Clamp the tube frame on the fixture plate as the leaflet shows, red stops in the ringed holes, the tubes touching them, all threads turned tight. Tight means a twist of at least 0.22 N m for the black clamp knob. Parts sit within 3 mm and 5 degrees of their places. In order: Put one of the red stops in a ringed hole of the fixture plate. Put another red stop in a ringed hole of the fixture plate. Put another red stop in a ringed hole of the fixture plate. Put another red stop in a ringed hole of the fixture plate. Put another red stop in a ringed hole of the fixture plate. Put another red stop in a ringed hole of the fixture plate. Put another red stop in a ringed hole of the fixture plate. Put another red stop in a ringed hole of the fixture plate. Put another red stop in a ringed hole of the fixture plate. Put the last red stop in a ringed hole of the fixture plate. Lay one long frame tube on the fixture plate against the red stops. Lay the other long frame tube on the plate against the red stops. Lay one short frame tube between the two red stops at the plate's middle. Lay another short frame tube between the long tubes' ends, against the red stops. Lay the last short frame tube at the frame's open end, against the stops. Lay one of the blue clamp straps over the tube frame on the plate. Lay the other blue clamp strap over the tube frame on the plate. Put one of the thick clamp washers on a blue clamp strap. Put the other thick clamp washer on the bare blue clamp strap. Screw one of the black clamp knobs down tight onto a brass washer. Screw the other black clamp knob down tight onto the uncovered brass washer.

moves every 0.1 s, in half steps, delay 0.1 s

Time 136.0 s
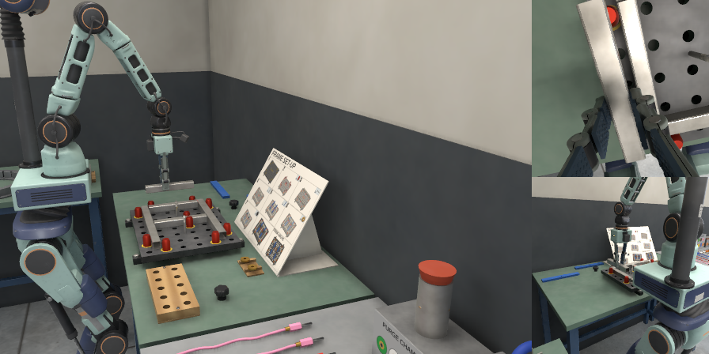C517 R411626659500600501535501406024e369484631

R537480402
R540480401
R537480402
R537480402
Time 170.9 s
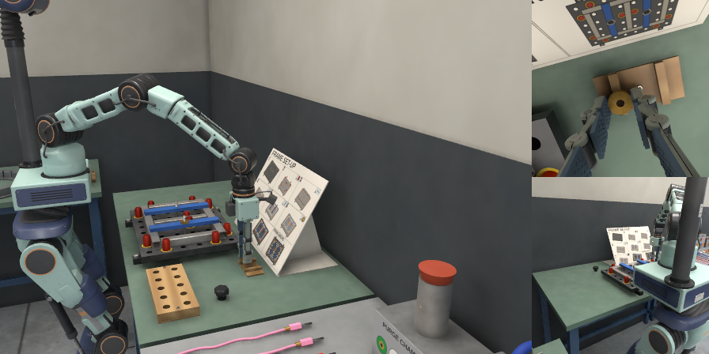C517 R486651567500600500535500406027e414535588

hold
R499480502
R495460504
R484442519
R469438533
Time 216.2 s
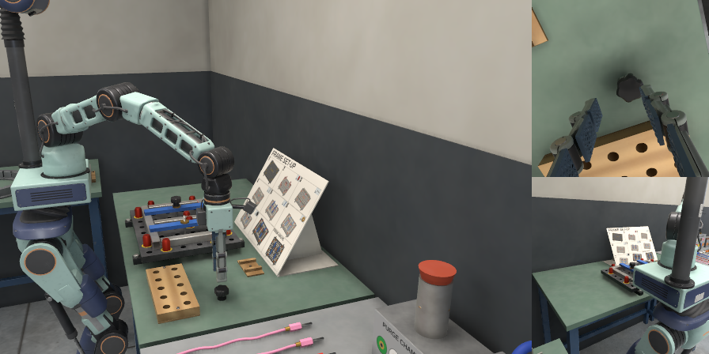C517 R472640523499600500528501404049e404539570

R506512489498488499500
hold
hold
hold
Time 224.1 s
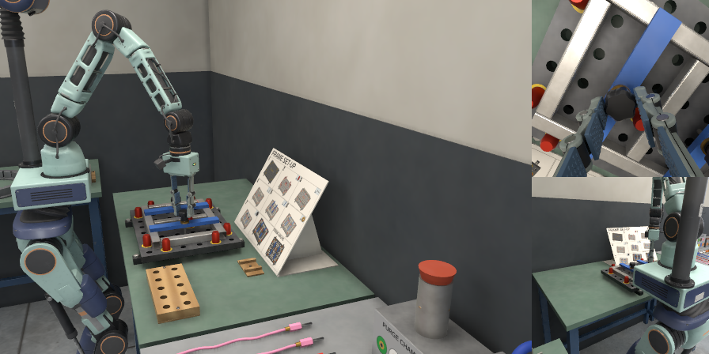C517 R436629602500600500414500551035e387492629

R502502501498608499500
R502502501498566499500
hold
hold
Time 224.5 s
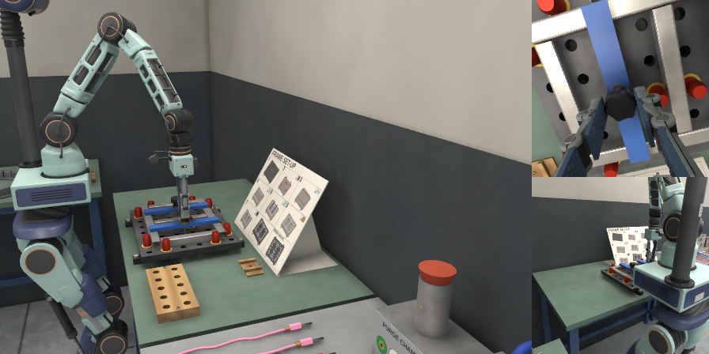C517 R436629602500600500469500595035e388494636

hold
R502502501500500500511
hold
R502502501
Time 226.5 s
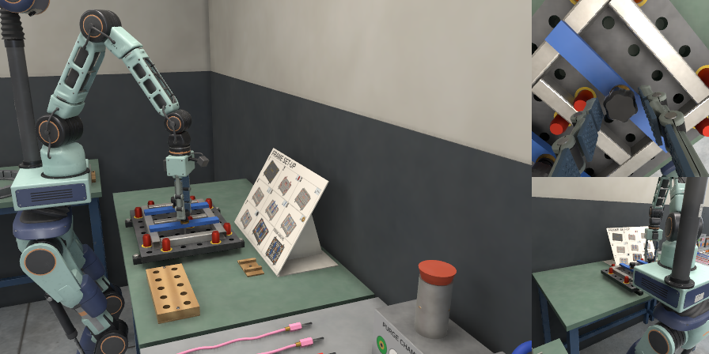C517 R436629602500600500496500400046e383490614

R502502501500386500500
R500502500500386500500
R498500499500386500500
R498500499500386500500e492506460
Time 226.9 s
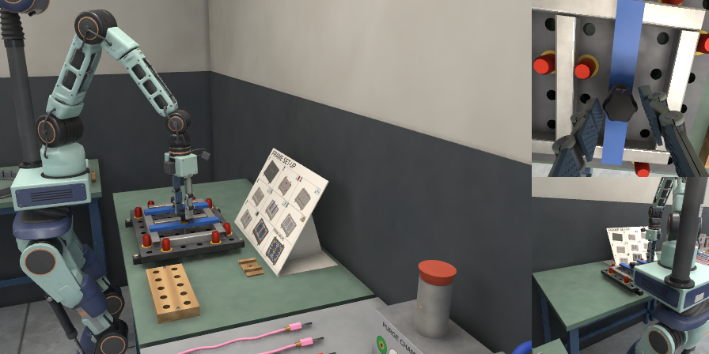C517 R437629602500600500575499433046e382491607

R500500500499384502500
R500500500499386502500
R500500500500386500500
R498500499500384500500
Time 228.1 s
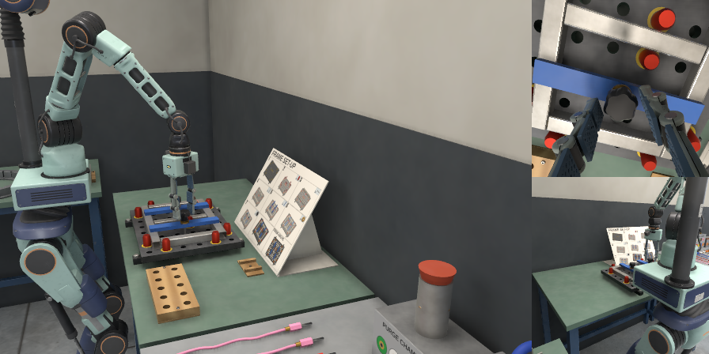C517 R436629602500600500563500578046e378494592

R500500500500500500460
R500500500500500500465
hold
hold
R500500500500526500500
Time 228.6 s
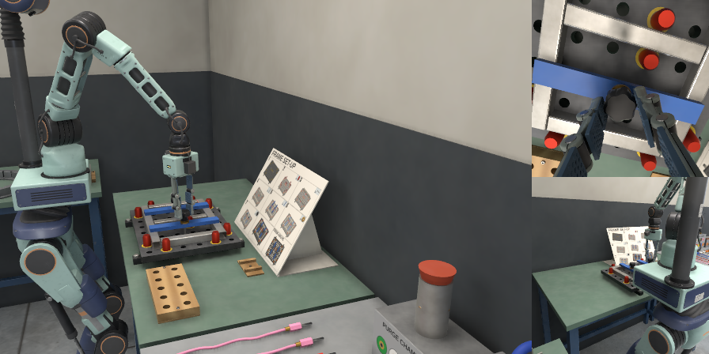C517 R437629602500600500563500578034e378494592

R500500500500574500500
R500500500500606500500
R500500500500614500500
R500500500500616500500
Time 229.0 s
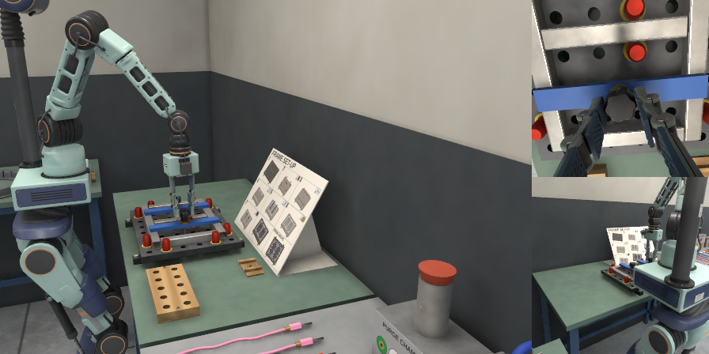C517 R436629602500600499591500541034e380493596

R500500500501616498500
R500500500501616498500
R500500500501616498500
R500500500501614498500
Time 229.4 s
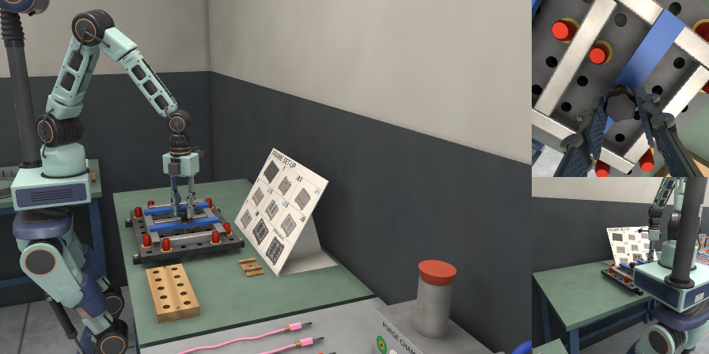C517 R436629602500600500589500455034e381492604

R500500500500614500500
R502500501500614500500
R502500501498616499500
R502500501498616499500
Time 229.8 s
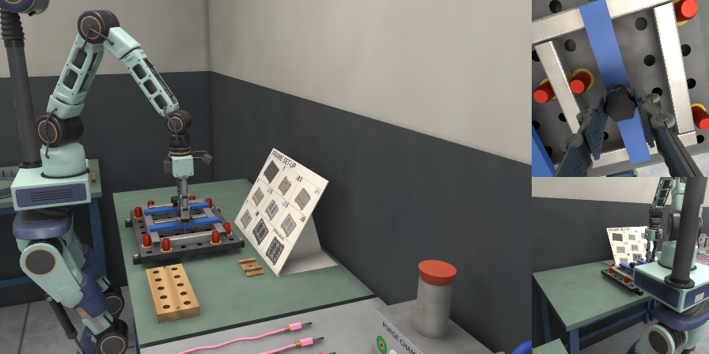C517 R436630602500600500522500403034e383491611

R502500501500616500500
R502500501500616500500e503500524
R502500501498614499500
R502500501500616500500
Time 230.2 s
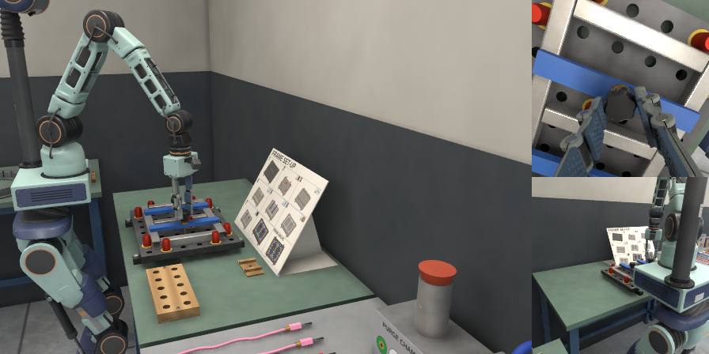C517 R436630602500600500438500421034e384491617

R502500501500614500500
R502500501498616499500
R502500501498616499500
R502500501500614500500
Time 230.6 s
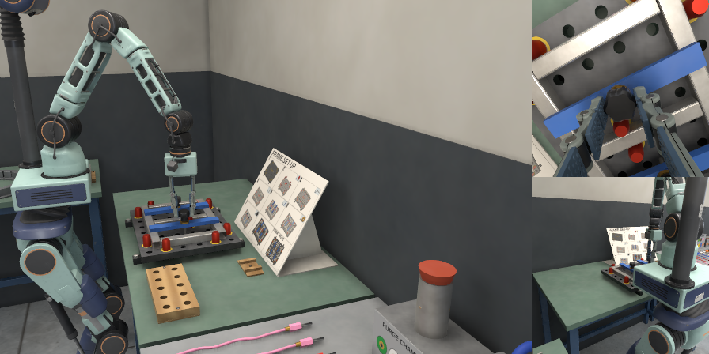C517 R436630602500600500400500499034e386492624

R502500501501616498500
R502500501498614499500
R502498501500614500500
R502498501500588500500
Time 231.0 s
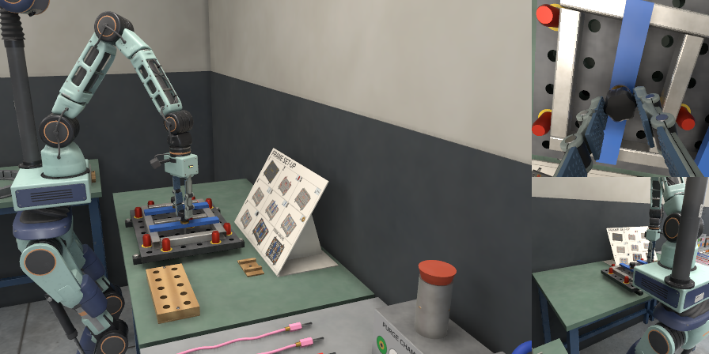C517 R436630602500600500435500576034e387493632

R502498501498542499500
hold
hold
R502498501500498500512
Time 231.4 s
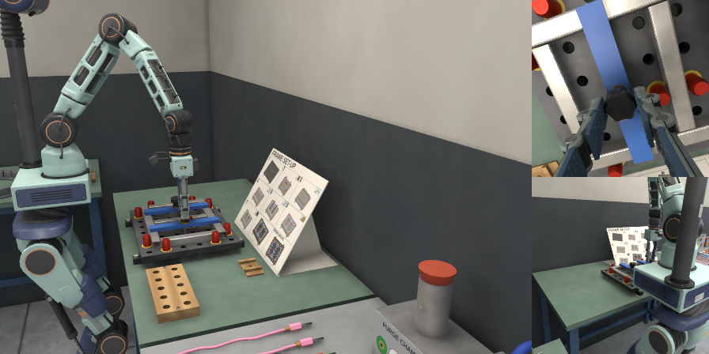C517 R436630602500600500471500596034e388494636

hold
hold
hold
R498502499500490500500
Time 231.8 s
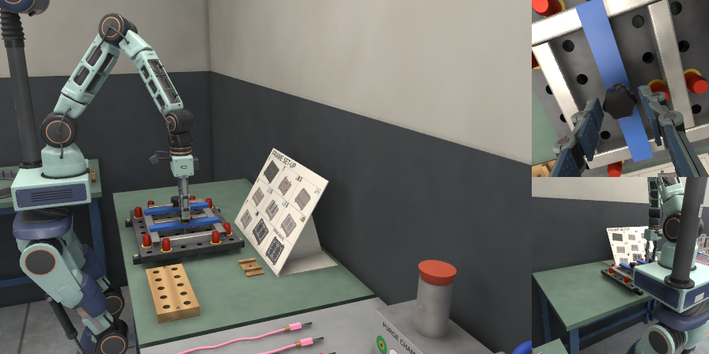C517 R437629602500600500471500596046e388494636

R498502499500450500500
R498500499500408500500
R498500499500388500500
R500500500500386500500
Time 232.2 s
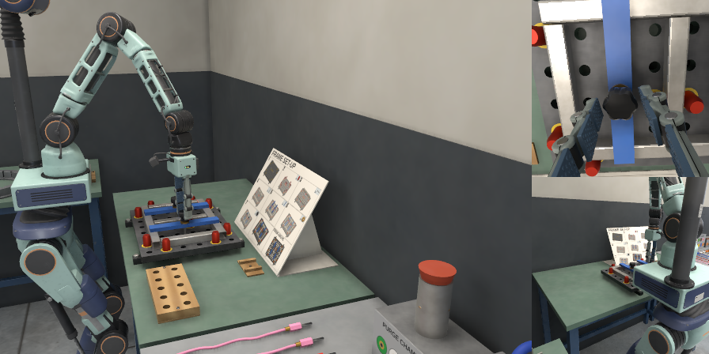C517 R437630602500600500438500578046e387493632

R500500500500386500500
R500500500500386500500e491492461
R500500500500386500500
R500500500500386500500
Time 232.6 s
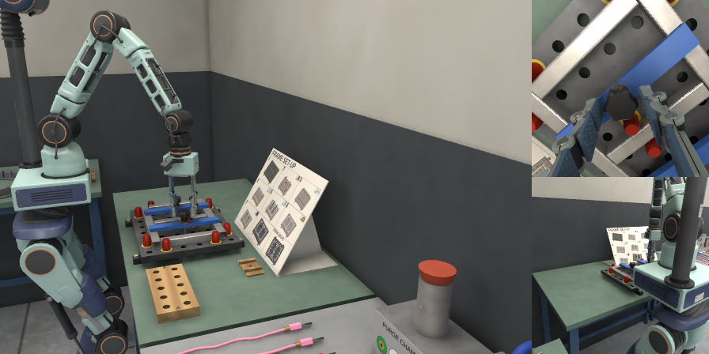C517 R436630602500600500400500502046e386492625

R500500500500384500500
R500500500500386500500
R498500499500386500500
R500500500500384500500
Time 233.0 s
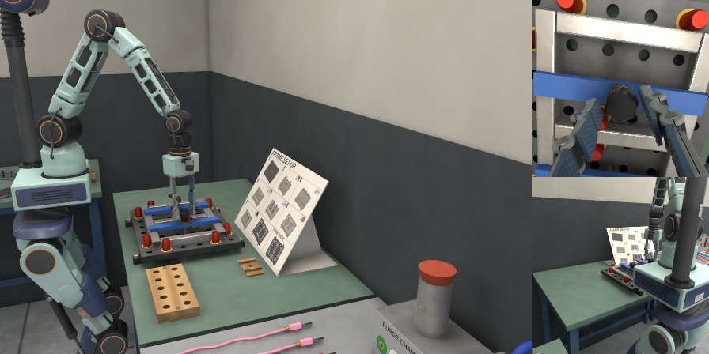C517 R437630602500600500435500424046e384491618

R500500500500384500500
R500500500499386502500
R500500500499386502500
R500500500500386500500
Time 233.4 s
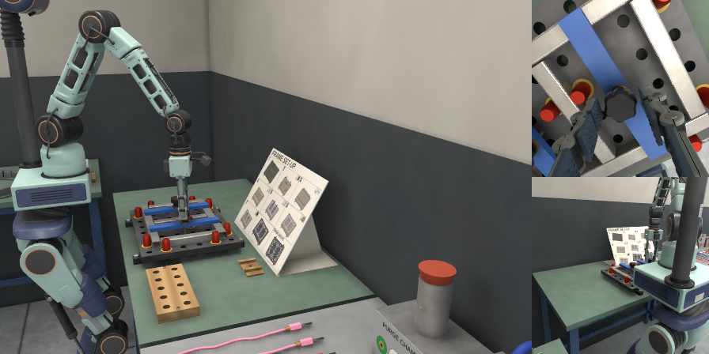C517 R436630602500600500518500402046e383491611

R498500499500384500500
R498502499500384500500e492504460
R500502500500384500500
R500500500500386500500
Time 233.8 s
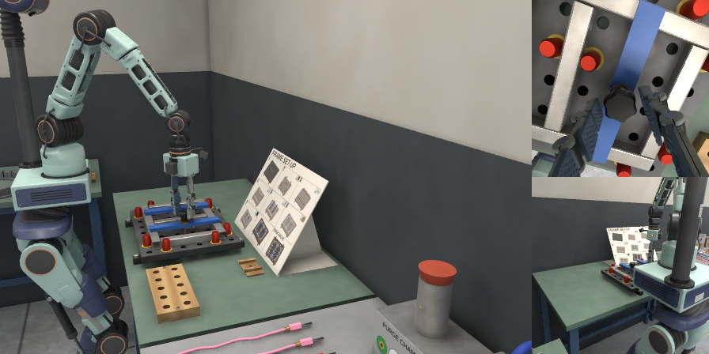C517 R436630602500600500587500452046e381492604

R500500500500386500500
R500500500500386500500
R500500500500384500500
R500500500500394500500
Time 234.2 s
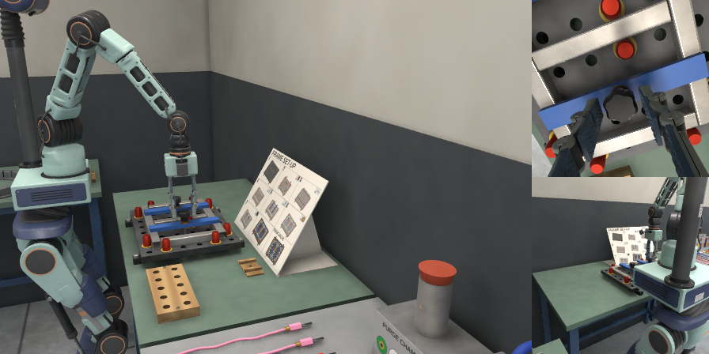C517 R436630602500600500596500526046e379493596

R500500500500434500500
R500500500500478500500
hold
hold
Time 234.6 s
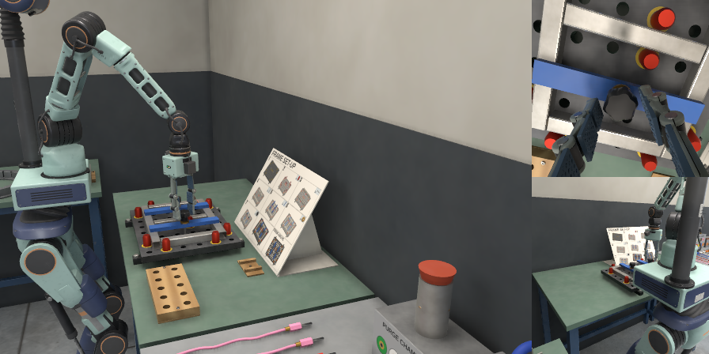C517 R437629602500600500563500578046e379495591

R500500500500500500460
R500500500500500500460
R500500500500500500460
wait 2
R500500500500500500460
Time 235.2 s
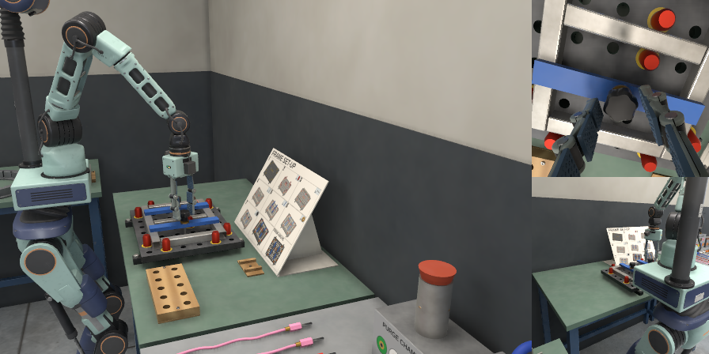C517 R436630602500600500563500578045e379495591

R500500500500500500465
hold
R500500500500508500500
R500500500500550500500
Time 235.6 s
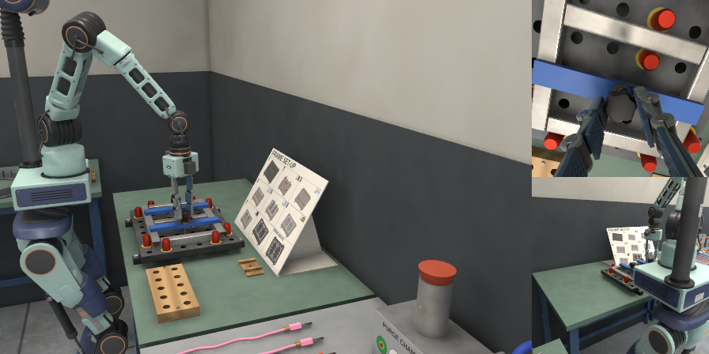C517 R436630602500600500563500578034e379495591

R500500500500594500500
R500500500500610500500
R500500500500616500500
R500500500500616500500
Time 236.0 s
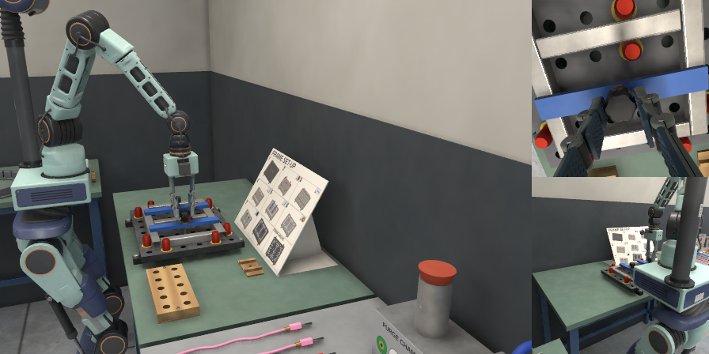C517 R436630602500600500595500531034e380493597

R500500500500616500500
R500500500500616500500
R500500500500616500500
R500500500500614500500
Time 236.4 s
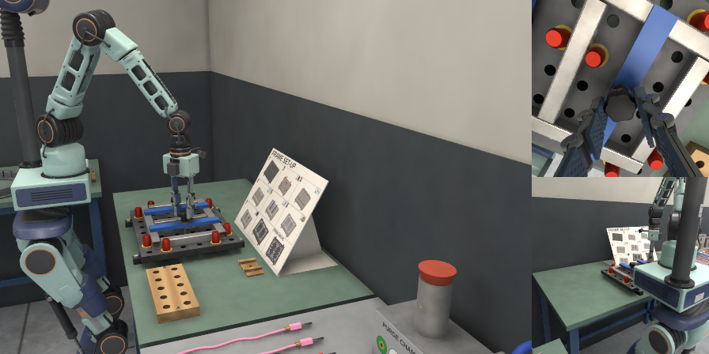C517 R436630602500600500584500445034e382492605

R500500500500614500500
R500500500500614500500
R500500500500616500500
R500500500498616499500
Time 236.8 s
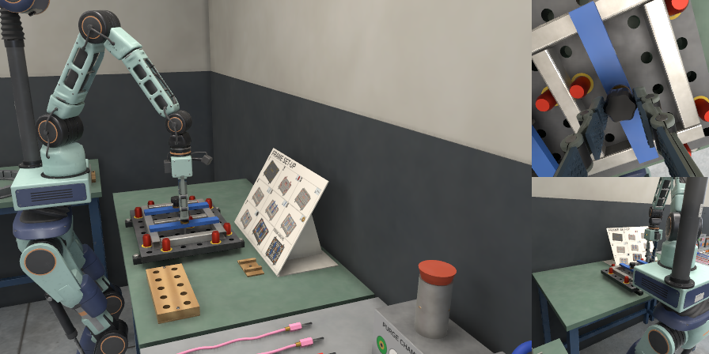C517 R436630602500600500511500401034e383491612

R500500500498616499500
R500500500501616498500
R500500500500616500500e505500525
R502500501500614500500
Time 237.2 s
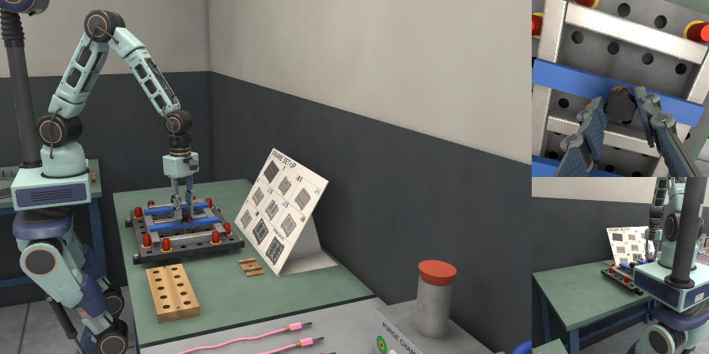C517 R436630602500600500438500421034e385491619

R502500501501614498500
R502500501500616500500
R502500501500614500500
R502500501498614499500
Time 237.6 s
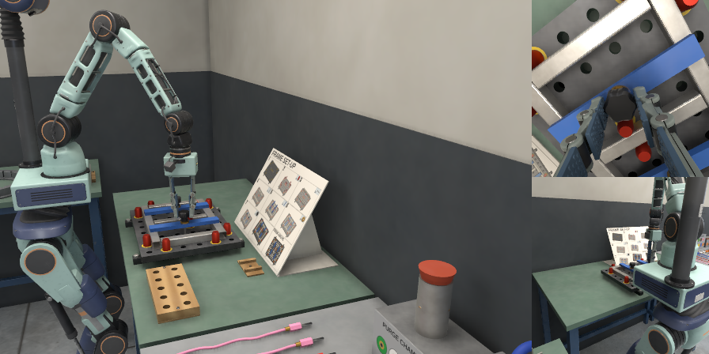C517 R436630602500600500400500509034e386492625

R502500501498614499500
R502500501500616500500
R502498501501606498500
R502498501498566499500
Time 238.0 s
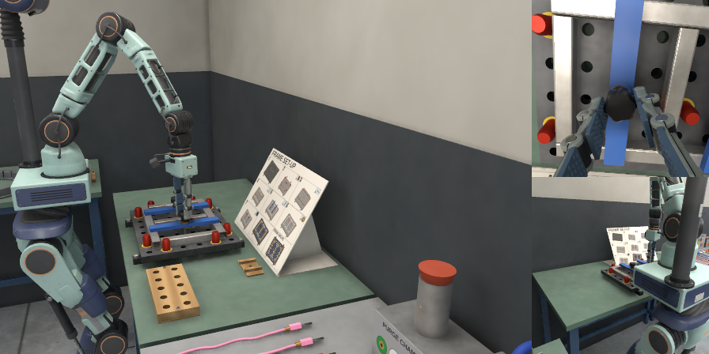C517 R436630602500600500444500583034e388493633

R502498501500522500500
hold
hold
R502498501500500500512
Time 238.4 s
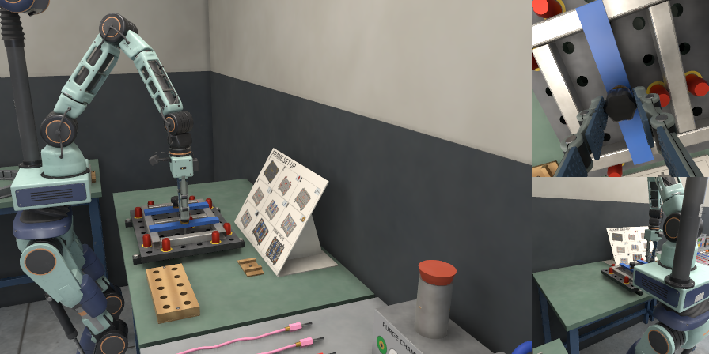C517 R436630602500600500471500596034e389494636

hold
hold
hold
R500502500500490500500
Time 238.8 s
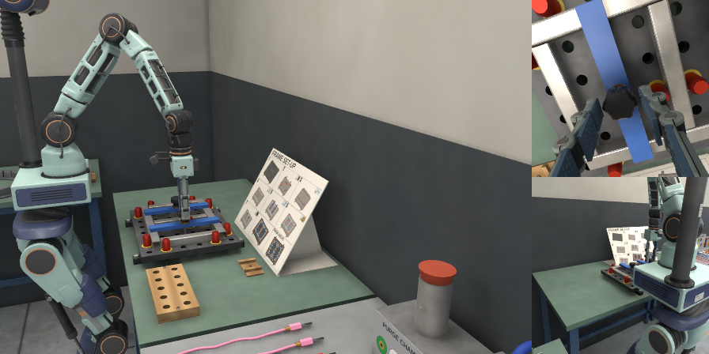C517 R437630602500600500471500596046e389494636

R500502500500450500500
R498500499500406500500
R498500499500388500500
R498500499500386500500
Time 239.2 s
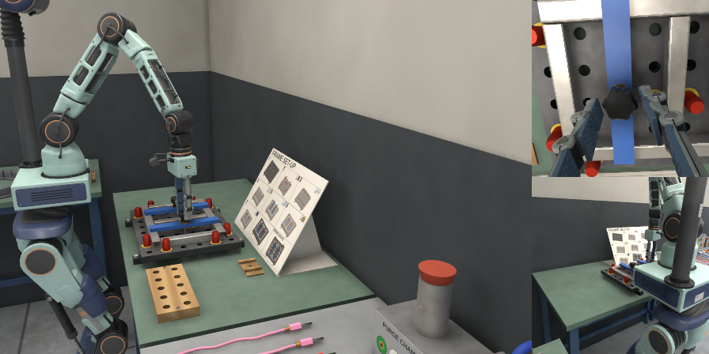C517 R437630602500600500438500578046e388493633

R500500500500386500500
R500500500500384500500e489492460
R500500500500386500500
R500500500500386500500
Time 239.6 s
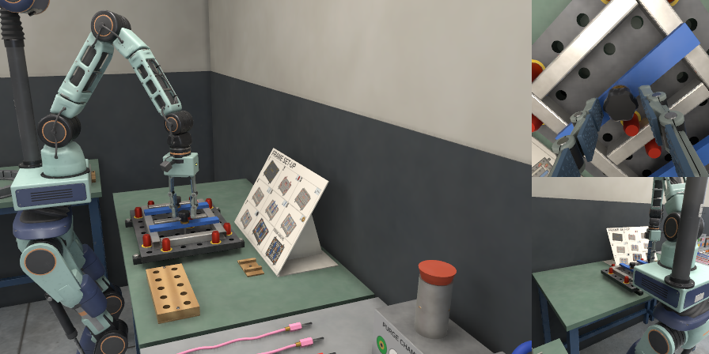C517 R436630602500600500400500502046e386492625

R500500500500384500500
R500500500500384500500
R500500500500386500500
R500500500500384500500
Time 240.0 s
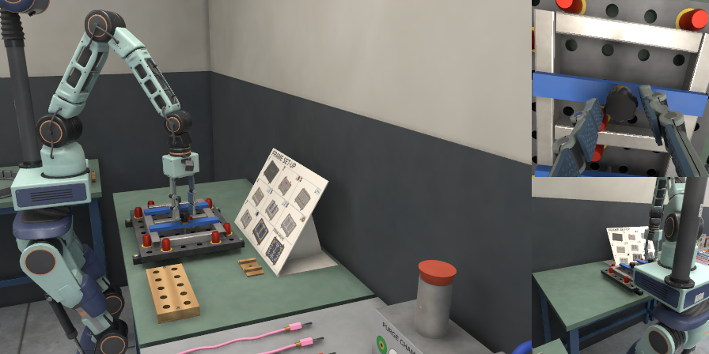C517 R436630602500600500435500424046e384491618

R500500500499384502500
R500500500499386502500
R500500500500384500500
R498500499500386500500
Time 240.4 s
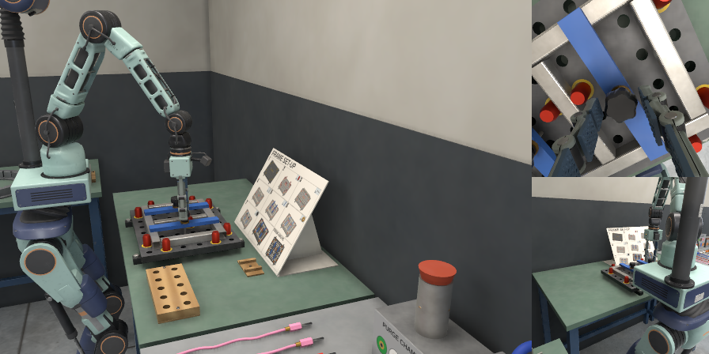C517 R437630602500600499518500402046e383491611

R498500499500386500500
R500500500500384500500
R500500500500386500500e493506461
R500500500500386500500
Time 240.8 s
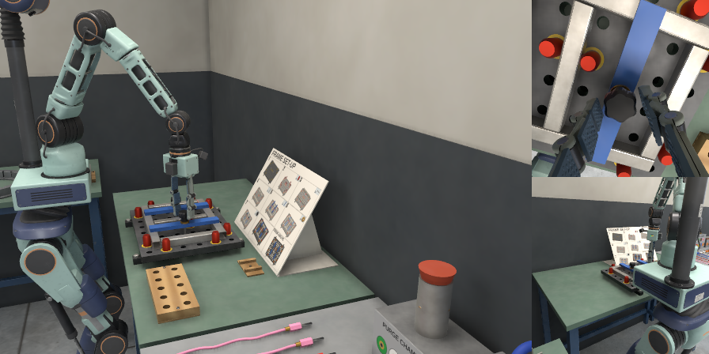C517 R436630602500600500588500452046e381491604

R500500500500384500500
R500502500499386502500
R500502500500386500500
R500500500500394500500
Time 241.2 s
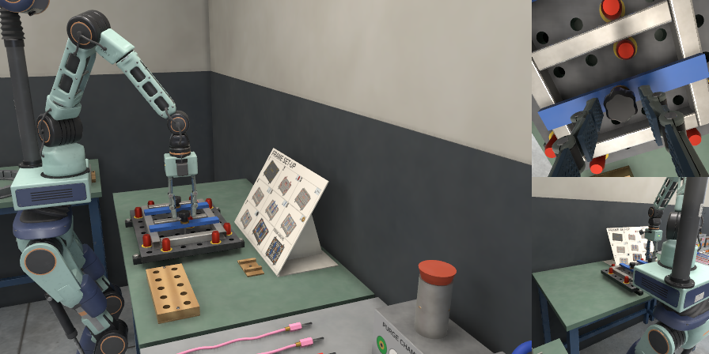C517 R436630602500600500593500537046e380493596

R498500499500434500500
R500500500500478500500
hold
R500500500500500500500
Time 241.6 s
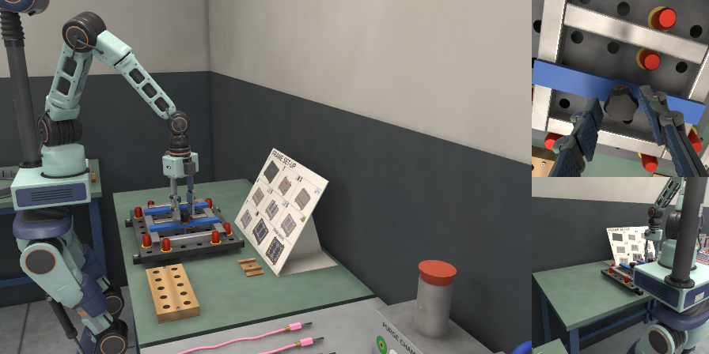C517 R436630602500600500563500578046e379495591

hold
R500500500500500500460
R502500501500500500460
R500500500500500500460
R500500500500500500463
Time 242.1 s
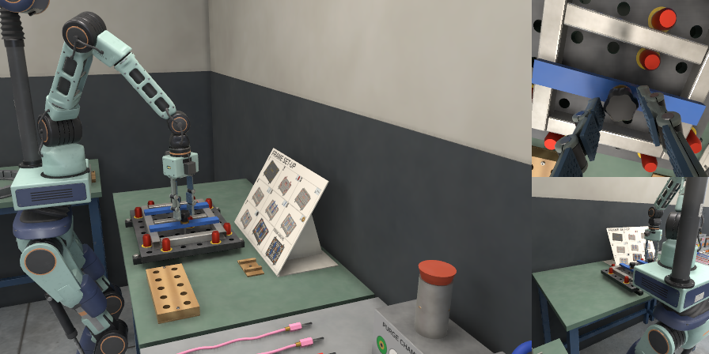C517 R437630602500600500562500578037e379495591

hold
hold
R500500500500510500500
R500500500500550500500
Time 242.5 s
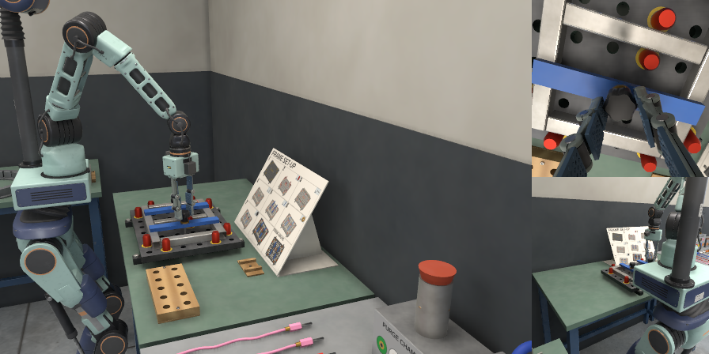C517 R437630602500600500562500578034e379495591

R500500500500592500500
R500500500500612500500
R500500500500616500500
R500500500500616500500
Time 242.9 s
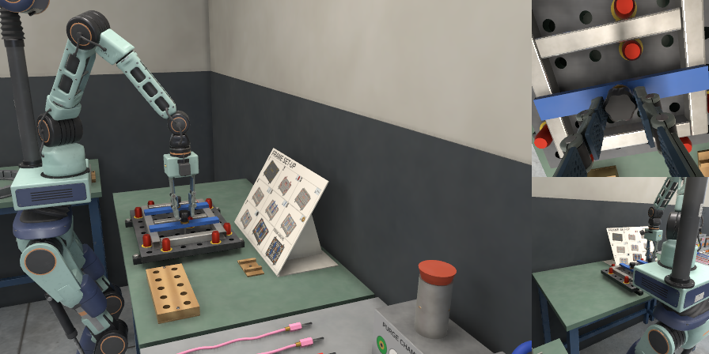C517 R437630602500600500595500530034e380493597

R500500500500616500500
R500500500500614500500
R502500501500614500500
R502500501500614500500
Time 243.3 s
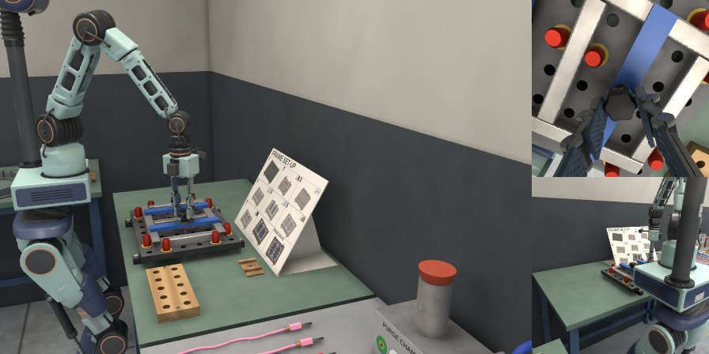C517 R436630602500600500584500445034e382492605

R502500501500614500500
R502500501500616500500
R502500501500616500500
R502500501498614499500
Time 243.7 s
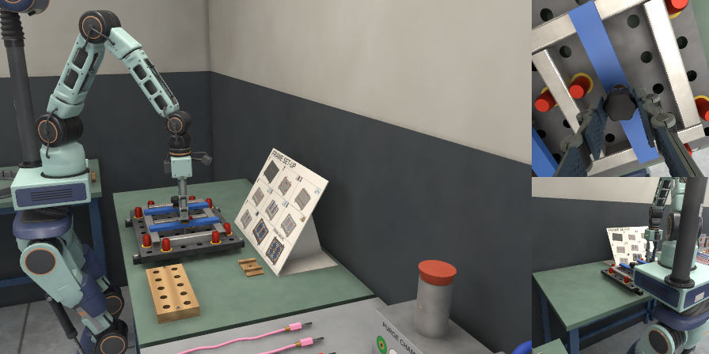C517 R436630602500600500510500401034e383491612

R502500501498616499500e503500524
R502500501500614500500
R503500499500616500500
R503500499500616500500
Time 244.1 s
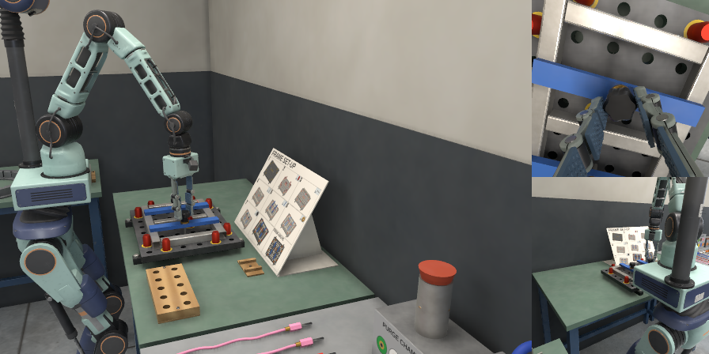C517 R436630602500600500438500421034e385491617

R503500499498616499500
R502500501498616499500
R500500500500614500500
R500500500501614498500
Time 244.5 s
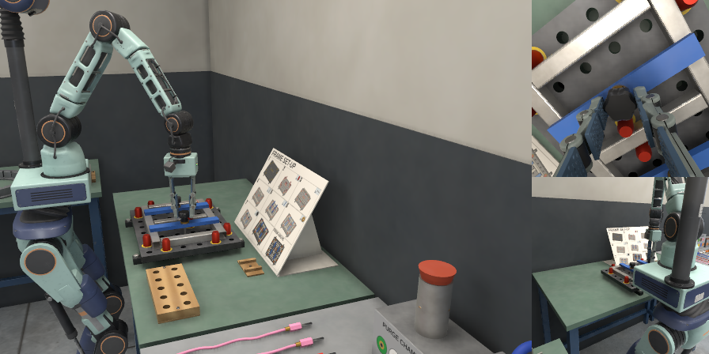C517 R436630602500600500400500509034e386492625

R500500500498616499500
R500500500500614500500
R500500500500606500500
R502500501500566500500
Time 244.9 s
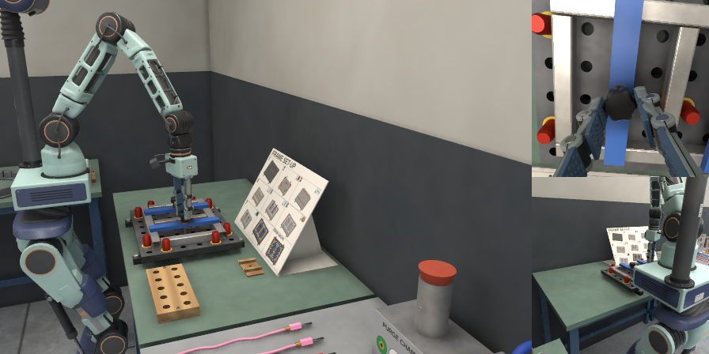C517 R436630602500600500444500583034e388493632

R502498501500522500500
hold
hold
R500498500500498500511
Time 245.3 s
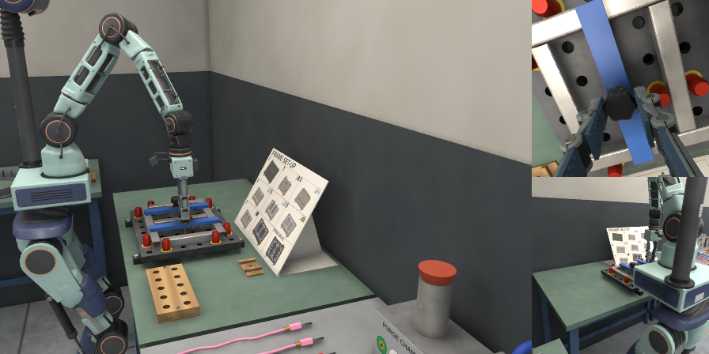C517 R436630602500600500471500596034e389494635

hold
hold
hold
R500502500500474500500
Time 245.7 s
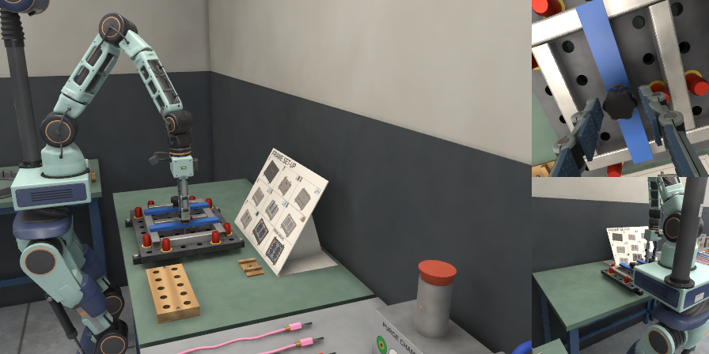C517 R436630602500600500471500596046e389494635

R500502500500430500500
R500500500498398499500
R498500499498388499500
R498500499499388502500
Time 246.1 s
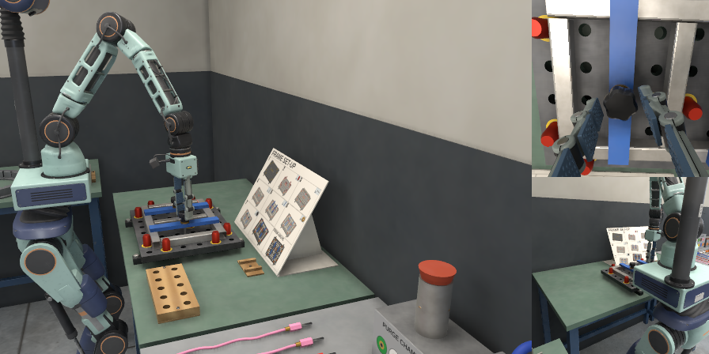C517 R437630602500600500431500573046e388493631

R500500500499388502500
R502500501500388500500
R500500500500388500500
R500500500500388500500
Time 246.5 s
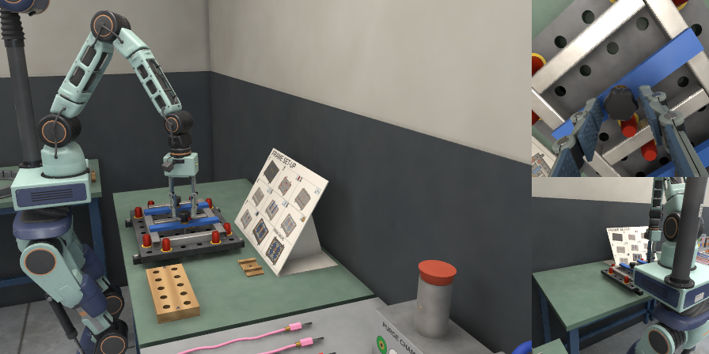C517 R436630602500600499400500495046e386492624

R500500500499388502500
R498500499499390502500
R500500500502390501500
R500500500502388501500
